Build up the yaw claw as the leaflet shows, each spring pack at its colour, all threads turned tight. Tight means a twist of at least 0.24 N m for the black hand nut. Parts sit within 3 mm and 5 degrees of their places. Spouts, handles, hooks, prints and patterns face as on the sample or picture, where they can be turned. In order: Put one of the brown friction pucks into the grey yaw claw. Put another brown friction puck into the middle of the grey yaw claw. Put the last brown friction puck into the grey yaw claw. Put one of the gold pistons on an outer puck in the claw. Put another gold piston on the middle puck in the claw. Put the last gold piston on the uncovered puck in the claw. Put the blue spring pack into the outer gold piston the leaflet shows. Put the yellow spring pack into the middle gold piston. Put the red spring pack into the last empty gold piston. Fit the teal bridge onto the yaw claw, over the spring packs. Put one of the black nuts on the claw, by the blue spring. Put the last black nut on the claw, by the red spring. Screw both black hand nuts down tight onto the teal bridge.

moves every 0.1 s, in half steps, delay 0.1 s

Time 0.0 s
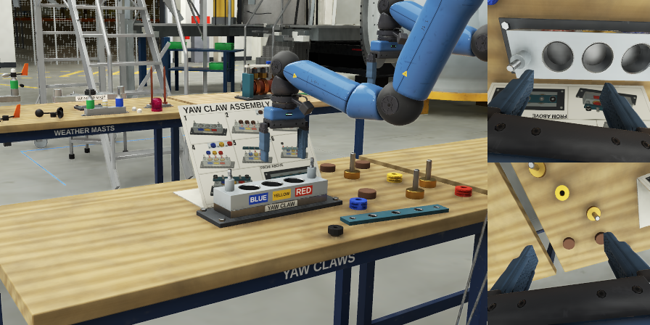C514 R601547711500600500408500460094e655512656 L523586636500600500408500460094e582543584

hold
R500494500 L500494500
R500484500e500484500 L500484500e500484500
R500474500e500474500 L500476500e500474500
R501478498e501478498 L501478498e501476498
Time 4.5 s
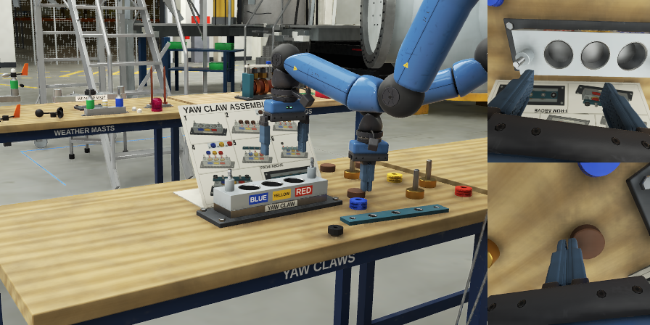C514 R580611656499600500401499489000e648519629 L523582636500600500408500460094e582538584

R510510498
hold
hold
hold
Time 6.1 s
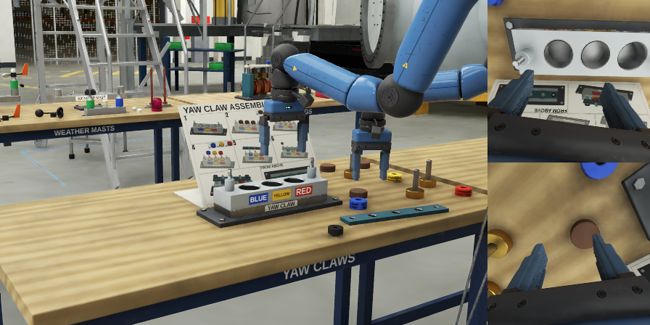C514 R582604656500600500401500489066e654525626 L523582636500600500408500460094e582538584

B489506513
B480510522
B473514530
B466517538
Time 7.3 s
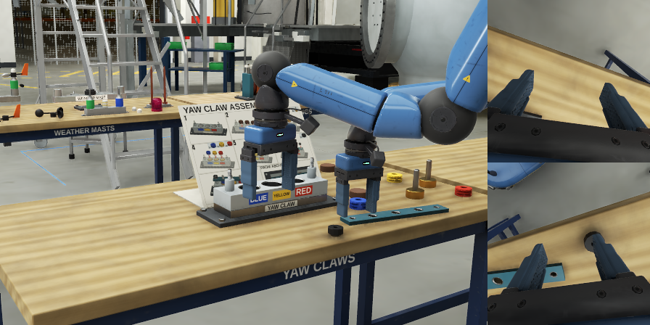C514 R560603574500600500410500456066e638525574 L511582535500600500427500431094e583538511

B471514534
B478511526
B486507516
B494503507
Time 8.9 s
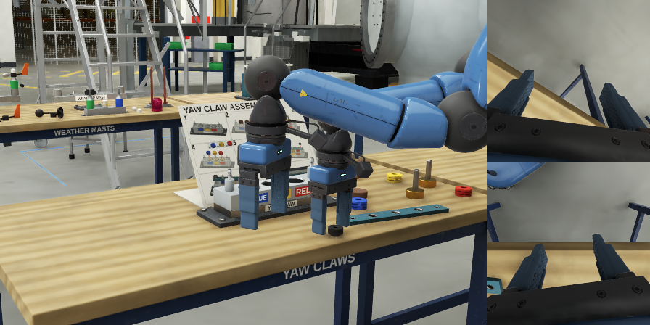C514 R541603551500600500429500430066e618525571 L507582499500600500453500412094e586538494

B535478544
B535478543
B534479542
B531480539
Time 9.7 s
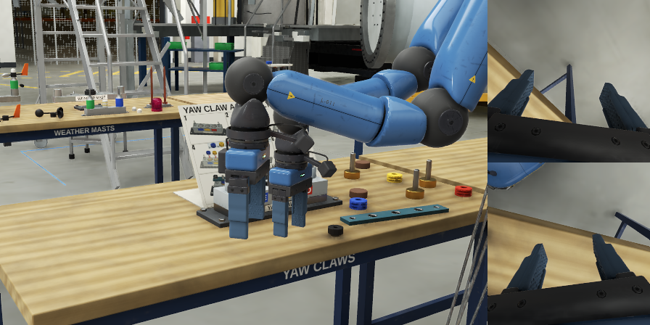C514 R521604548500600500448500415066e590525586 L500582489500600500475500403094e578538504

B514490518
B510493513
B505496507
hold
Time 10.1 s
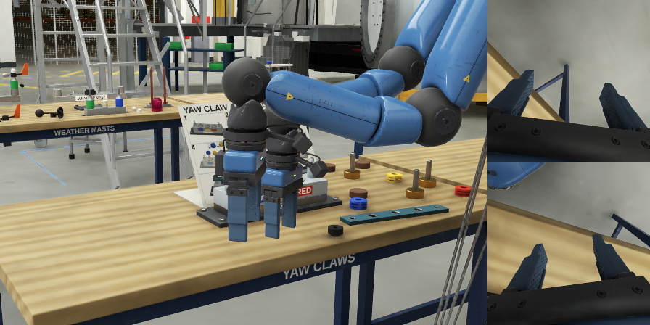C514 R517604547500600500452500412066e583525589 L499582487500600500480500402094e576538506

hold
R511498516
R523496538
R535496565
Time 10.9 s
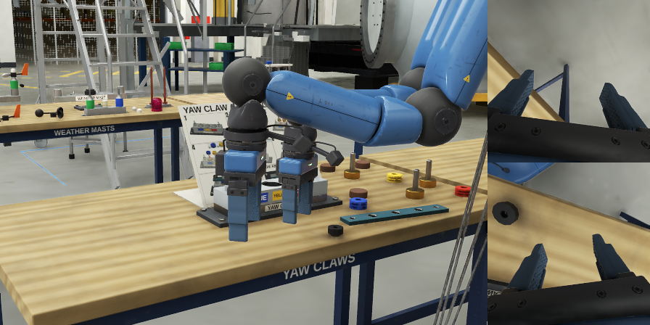C514 R528602568500600499452499412066e597537602 L499582487500600500480500402094e576538506

R552498595
R554500596
R554502596
R554504596
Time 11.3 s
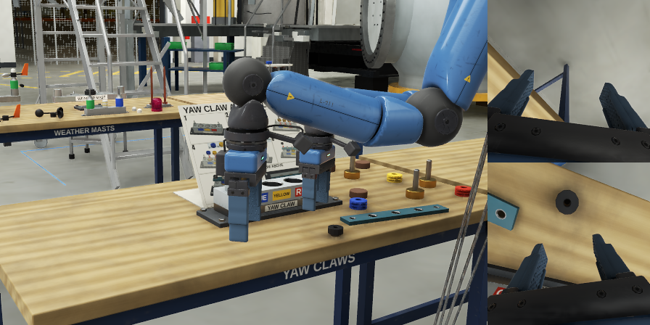C514 R540602589500600499452499412066e614544614 L500582487500600500480500402094e576538506

R554504596
R555504594
R555502594
R552498595
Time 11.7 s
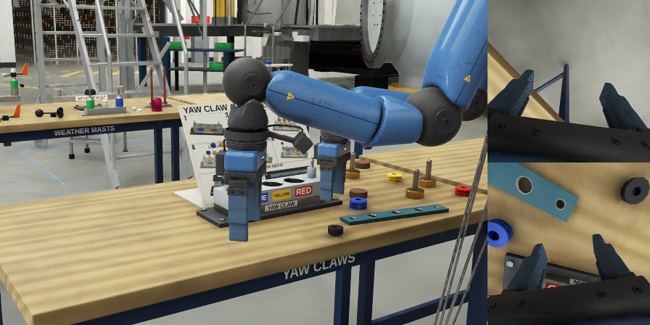C514 R552602610500600499452499412066e630545620 L500582487500600500480500402094e576538506

R550494596
R549492598
R549492598
R547492597
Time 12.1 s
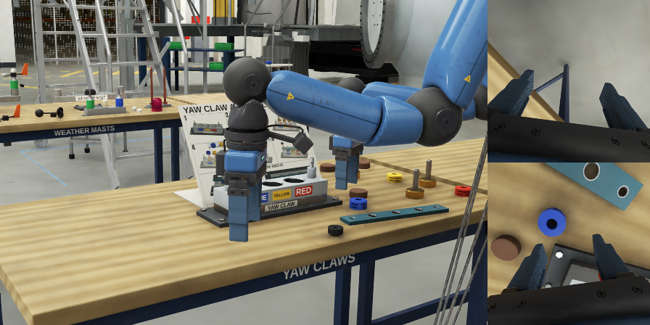C514 R562601628500600499452499412066e642545618 L500582487500600500480500402094e576538506

R546492594
R541496586
R532502571
R519512547
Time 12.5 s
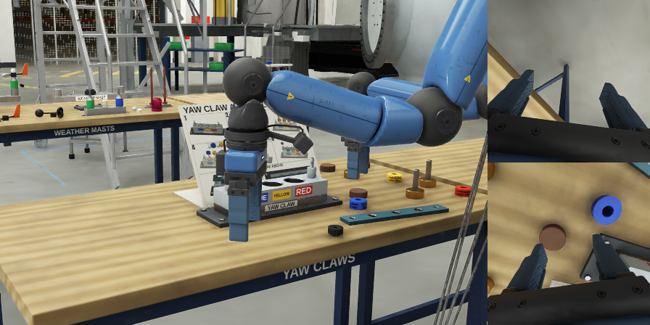C514 R574600650500600499452499412066e644544613 L500582487500600500480500402094e576538506

R508516526
R503510512
hold
hold
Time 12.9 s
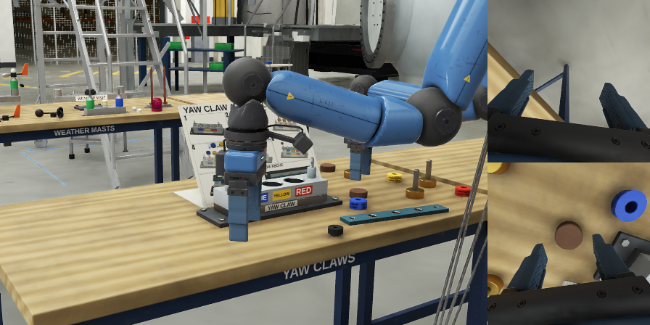C514 R576602655500600500452500412066e643544612 L500582487500600500480500402094e576538506

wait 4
R498500499
hold
hold
hold
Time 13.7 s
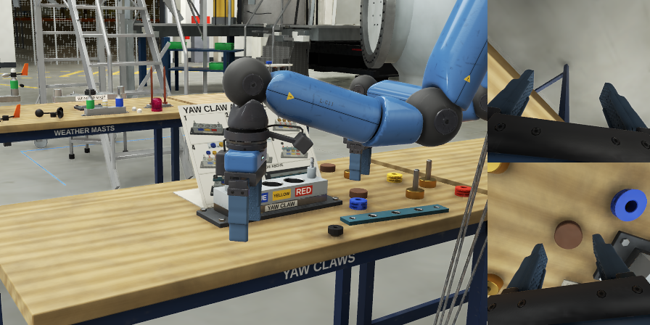C514 R575602655500600500452500412066e643544612 L500582487500600500480500402094e576538506

R499514502
R498528504
R501536503
R502538501
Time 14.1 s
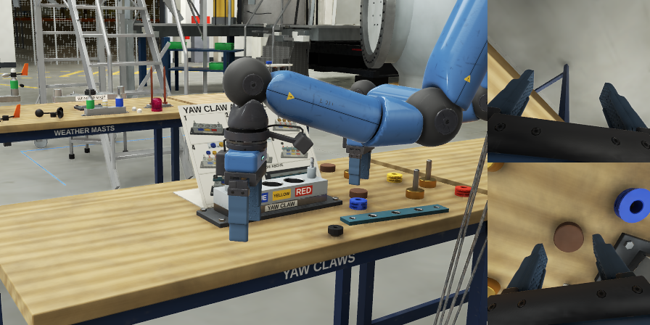C514 R575606656500600500452500412066e642544613 L500582487500600500480500402094e576538506

R500530500
R500520500500500500460
R500510500500500500460
R500504500502500501460
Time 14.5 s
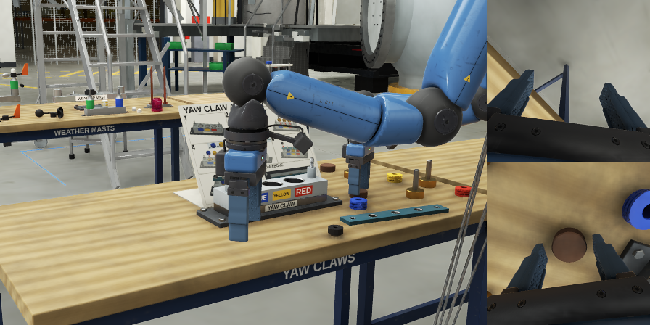C514 R575612656500600500452500412066e642544613 L500582487500600500480500402094e576538506

R500502500500500500460
R501500498500500500460
R500500500500500500490
R500500500500500500490
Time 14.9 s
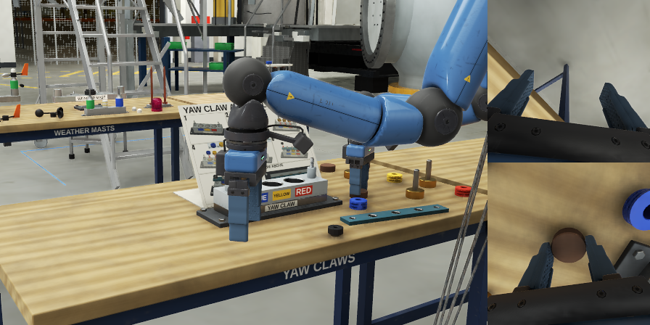C514 R575613656500600500452500412047e642544613 L500582487500600500480500402094e576538506

R500500500500500500490
hold
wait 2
R499482497
R495460491
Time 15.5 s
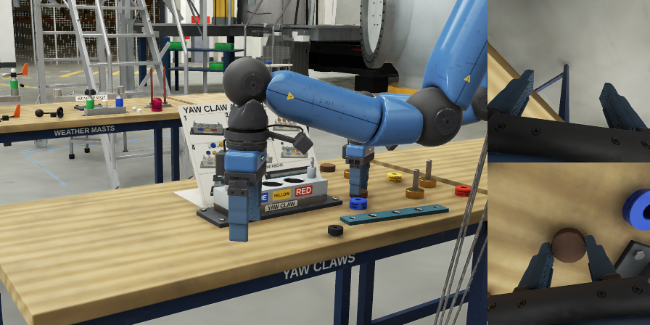C514 R575612656500600500452500412047e642544613 L500582487500600500480500402094e576538506

R479442473
R462432453
R448434438
R440440432
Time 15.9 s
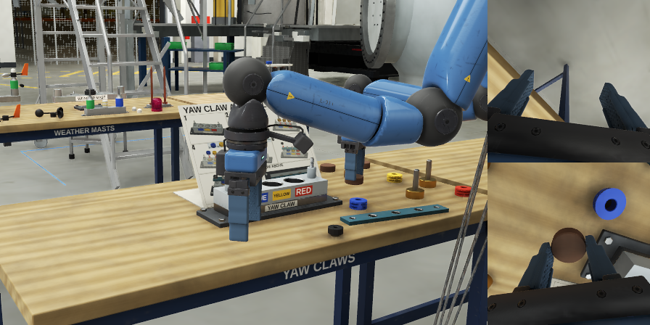C514 R569599648500600501452501412047e642544614 L500582487500600500480500402094e576538506

R433448429497502501500
R428454429
R420466432
R414478438
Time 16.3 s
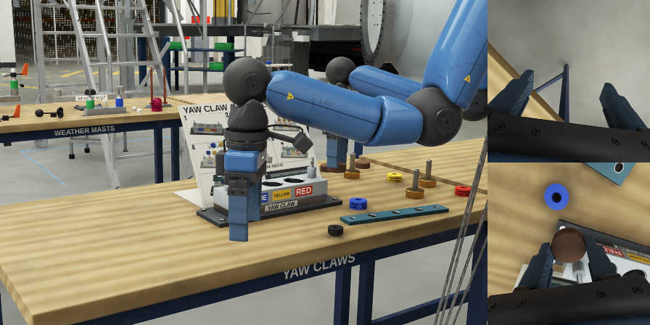C514 R554588633500600500452500413047e634545619 L500582487500600500480500402094e576538506

R404492449
R398502458500502500500
R394506467
R392504472
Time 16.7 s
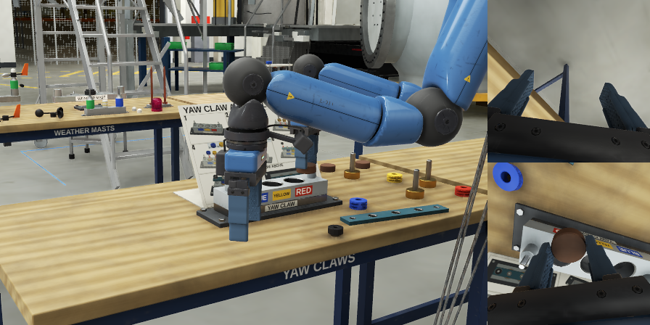C514 R533588622501600500451501413047e614544620 L500582487500600500480500402094e576538506

R392502477
R398500479
R411506483
R428512486
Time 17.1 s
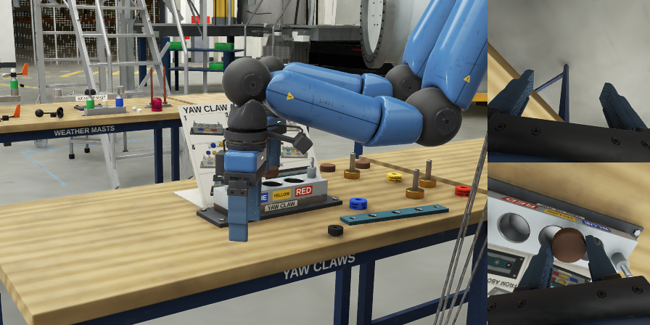C514 R510589617501600500451501413047e592537619 L499582487500600500480500402094e576538506

R454518491
R477518497
R494512499
hold
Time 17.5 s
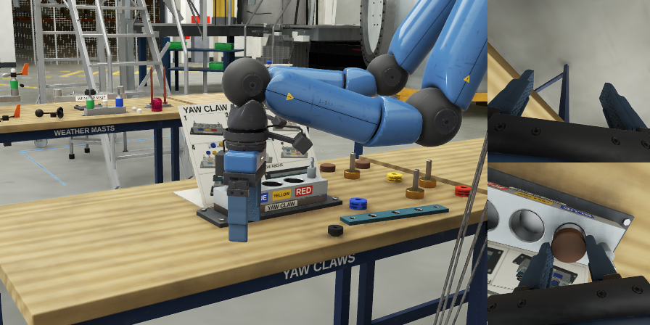C514 R501593615500600500451500413047e581531618 L499582487500600500480500402094e576538506

hold
hold
R499506502
R497514501
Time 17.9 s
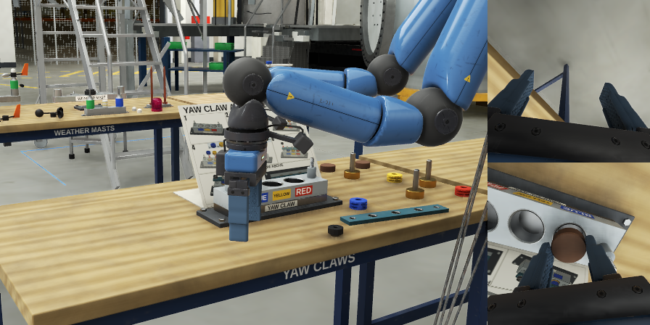C514 R502593616500600500451500413047e581531618 L500582487500600500480500402094e576538506

R498518499
R500516500
R500514500
R502514501500502500510
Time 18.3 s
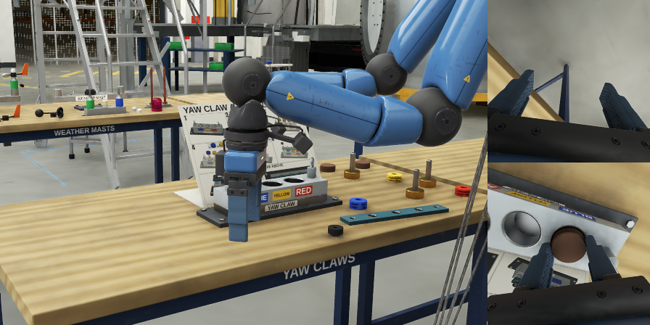C514 R501597615500600500451500413047e581530618 L499582487500600500480500402094e576538506

R500508500
hold
R500500500
hold
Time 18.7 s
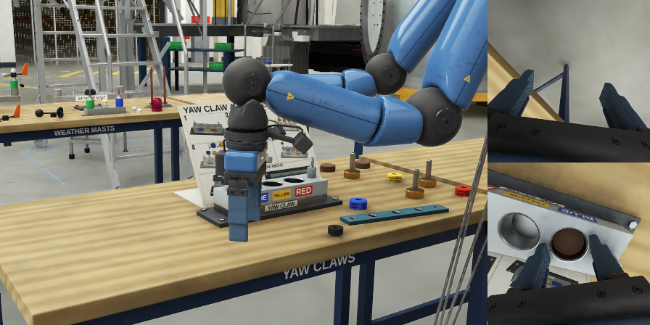C514 R501599616500600500450500413057e580530618 L499582487500600500480500402094e576538506

hold
hold
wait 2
R502482501500500500508
R506464507
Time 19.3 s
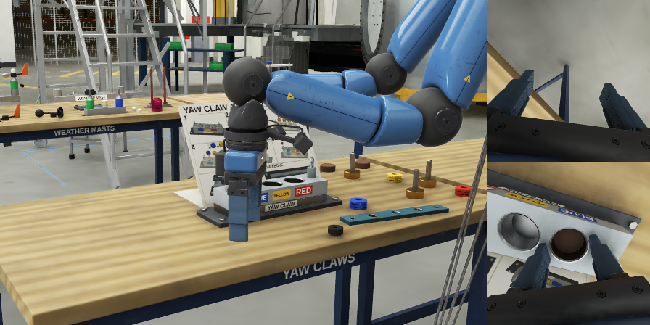C514 R501599615500600500450500413057e580530618 L500582487500600500480500402094e576538506

R523462532
R543470560
R558480578
R563490585
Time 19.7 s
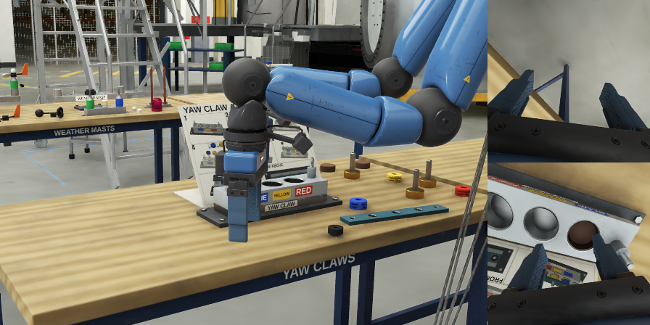C514 R506591622500600500450500413065e586534621 L499582487500600500480500402094e576538506

R567496586
R568498584
R570498581
R570496581
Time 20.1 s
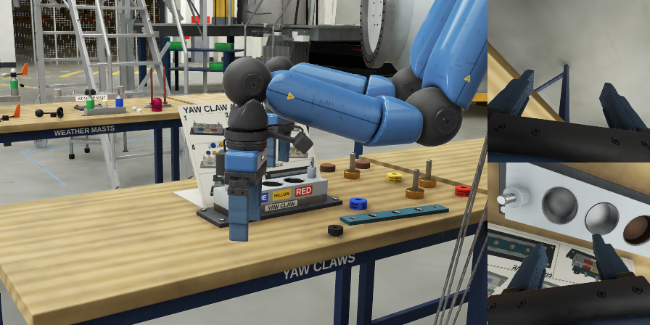C514 R521590641500600500450500413065e599539626 L500582487500600500480500402094e576538506

R572496580
R575496579
R575494579
R575494579
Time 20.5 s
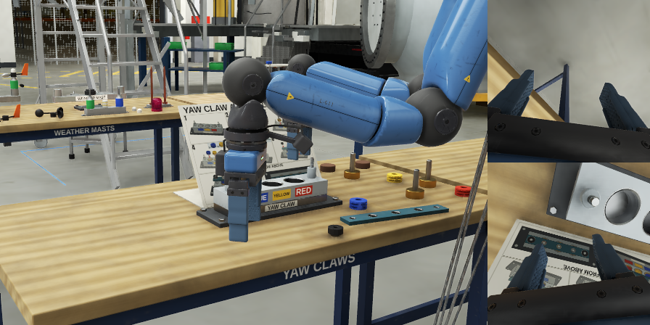C514 R536589659500600500450500413065e610542629 L500582487500600500480500402094e576538506

R572496580
R569496582
R560498587
R553504593
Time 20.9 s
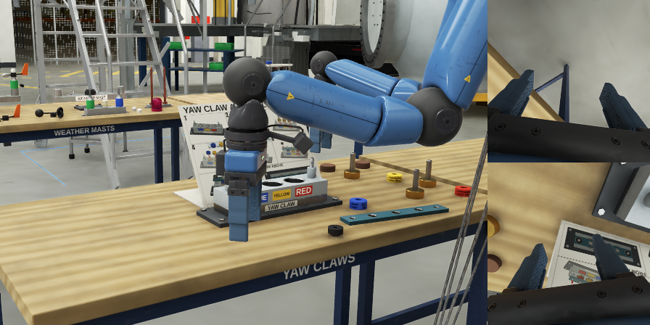C514 R553588676500600500450499413065e616544630 L500582487500600500480500402094e576538506

R542510599
R529514602
R520518605
R513522606
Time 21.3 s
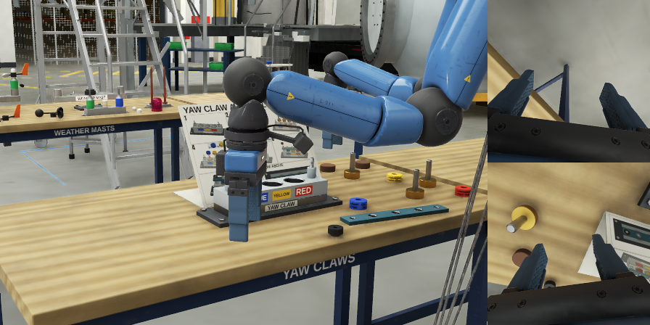C514 R562590698500600499450499413065e615542638 L500582487500600500480500402094e576538506

R504526605
R500530600
R498532584
R497532566
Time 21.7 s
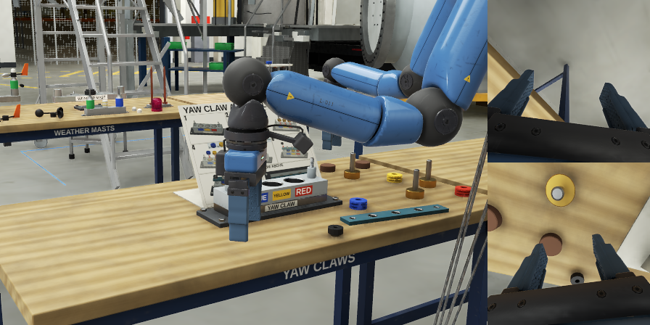C514 R565596720500600499450499413065e608536654 L500582487500600500480500402094e576538506

R494526543
R495520522
R497512507
hold
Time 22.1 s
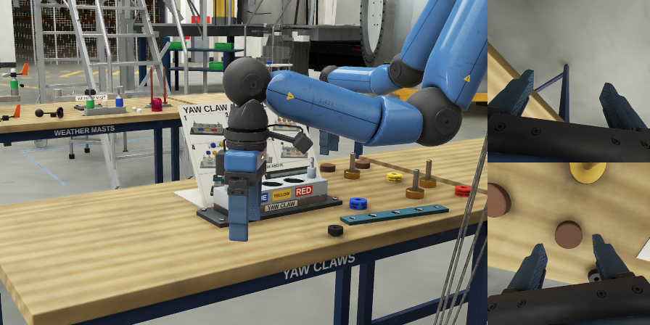C514 R564602731500600500450500413065e605530663 L500582487500600500480500402094e576538506

hold
hold
R500514500
R498530499
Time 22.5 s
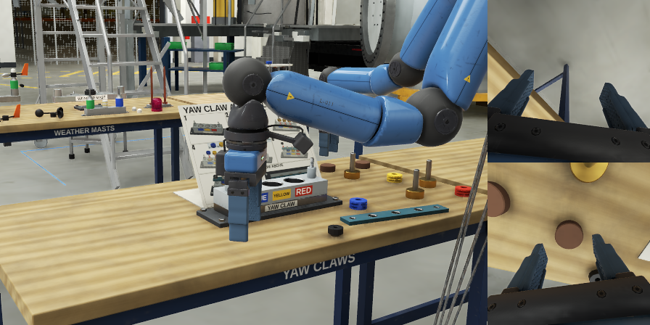C514 R564602731500600500450500413065e605530663 L500582487500600500480500402094e576538506

R498536499
R500536500
R500528500
R500518500500500500460
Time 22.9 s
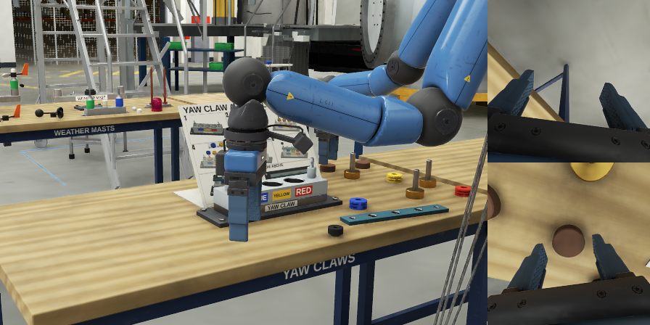C514 R564610731500600500450500413065e603528665 L500582487500600500480500402094e576538506

R500510500500500500460
R501504498500500500460
R500500500500500500460
R500500500500500500490
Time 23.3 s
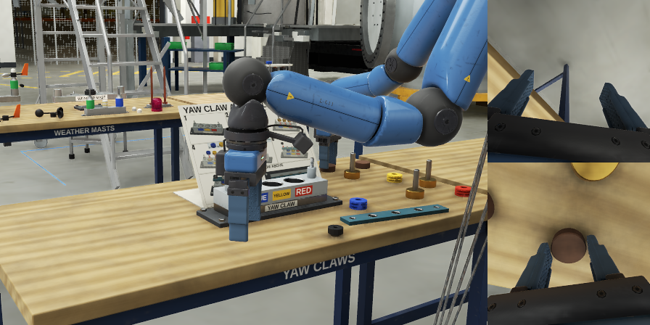C514 R564613731500600500450500413048e603527666 L500582487500600500480500402094e576538506

R500500500500500500490
R500500500500500500490
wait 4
R502482496
R503460488
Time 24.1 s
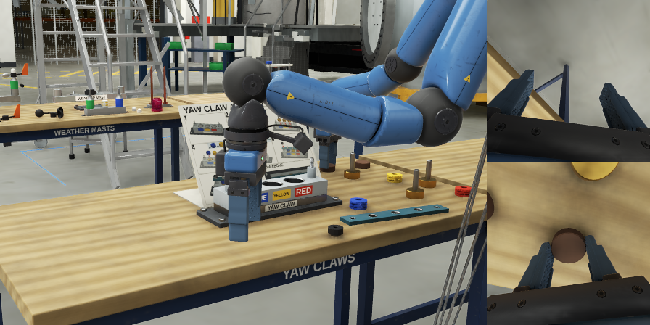C514 R564612731500600500450500413047e603527666 L500582487500600500480500402094e576538506

R504444465
R506436437
R505438415
R502446405
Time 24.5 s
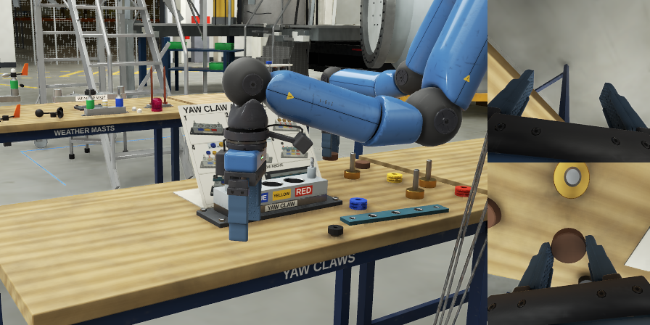C514 R564600721500600500450500413047e607535656 L500582487500600500480500402094e576538506

R499454402
R493458401
R485462400
R478466401
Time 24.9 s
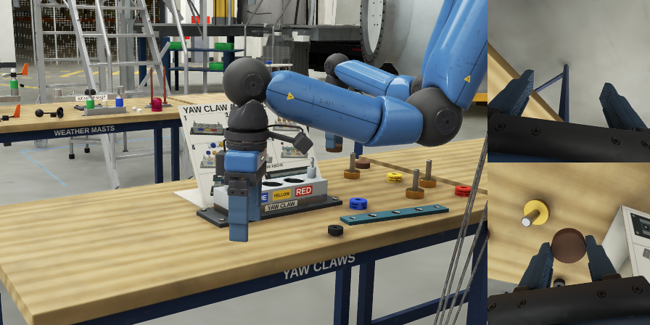C514 R563590699500600501450501413047e614541640 L500582487500600500480500402094e576538506

R467470400
R457474403499498502500
R446482409
R436488413
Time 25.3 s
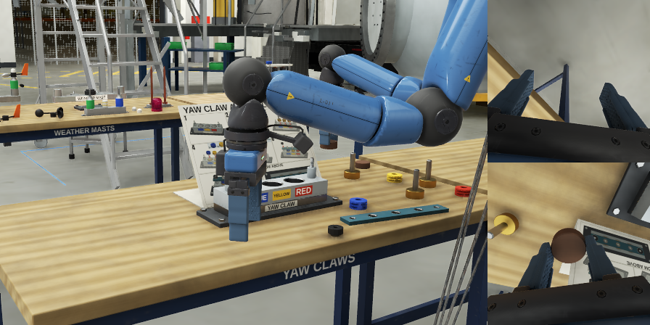C514 R556583678500600501451501413047e617544631 L500582487500600500480500402094e576538506

R428492416
R424498419
R423502421
R424506419
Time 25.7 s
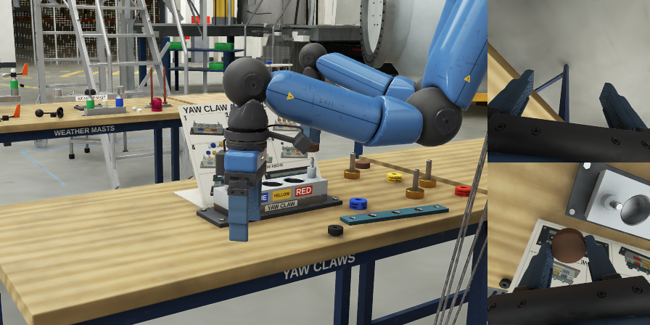C514 R540582660500600501451501413047e612543629 L500582487500600500480500402094e576538506

R428508416
R433512414
R440516413
R447520411
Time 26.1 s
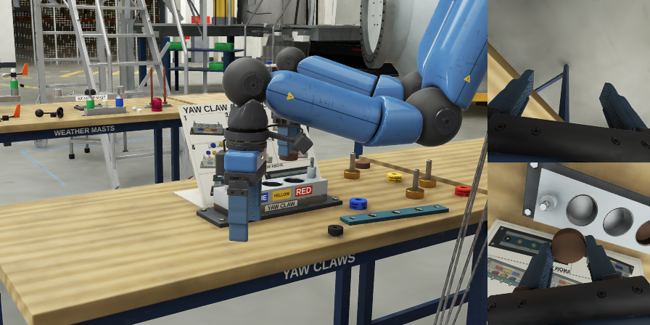C514 R525585641500600501451500413047e603541626 L500582487500600500480500402094e576538506

R457524422
R469528436
R481526459
R494522480
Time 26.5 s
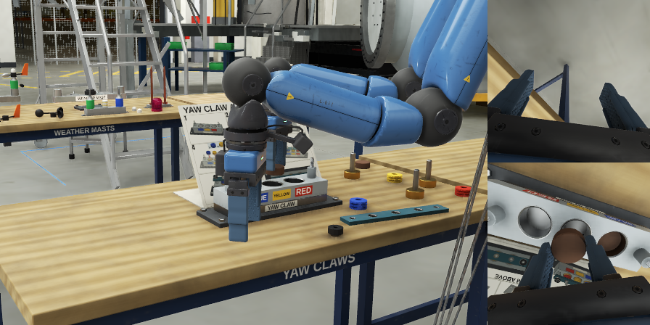C514 R516590626500600500451500413047e596539622 L499582487500600500480500402094e576538506

R499512493
hold
hold
hold
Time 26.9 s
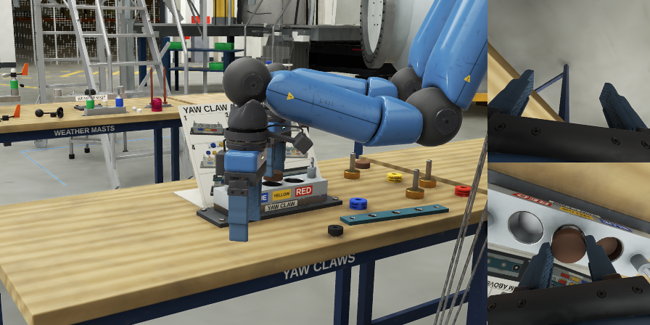C514 R516593624500600500451500413047e596538621 L500582487500600500480500402094e576538506

R497508501
R497516503
R497516503
R500516500
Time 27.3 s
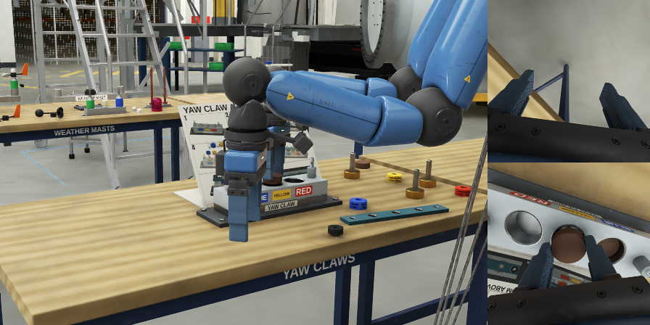C514 R515595625500600500451500413047e596538621 L500582487500600500480500402094e576538506

R500514500
R500514500500500500510
R500510500
hold
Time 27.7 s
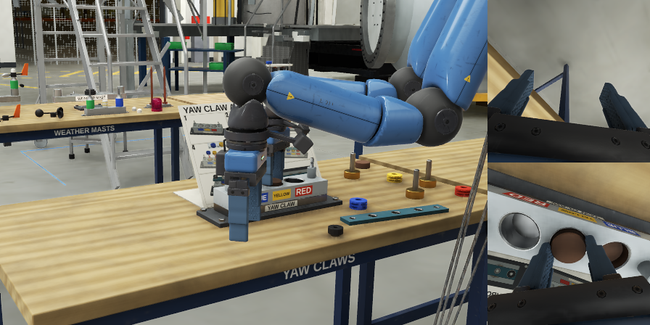C514 R515599625500600500451500413047e595538621 L500582487500600500480500402094e576538506

R500500500
hold
hold
hold
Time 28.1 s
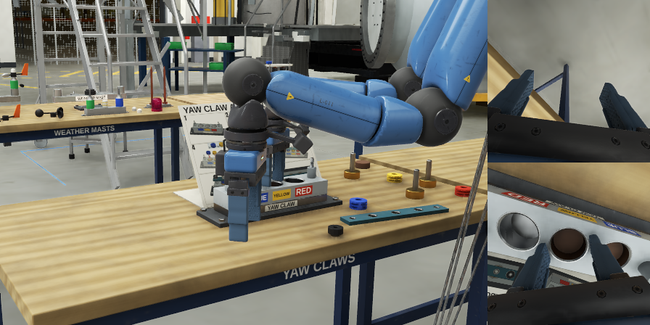C514 R515599625500600500451500413057e595538621 L500582487500600500480500402094e576538506

hold
R502482501500500500508
R504466506
R518462528
R538466554
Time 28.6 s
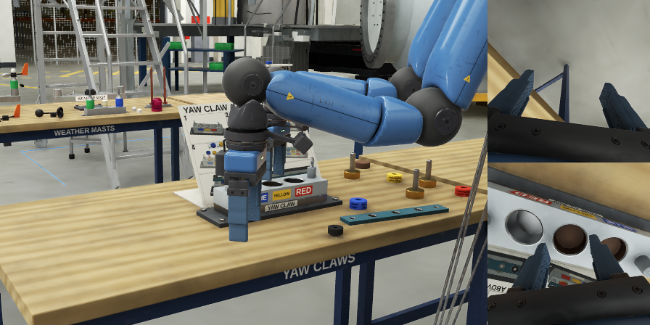C514 R516594626499600500451500413062e596538621 L499582487500600500480500402094e576538506

R551474573
R557482584
R560488587
R559492585
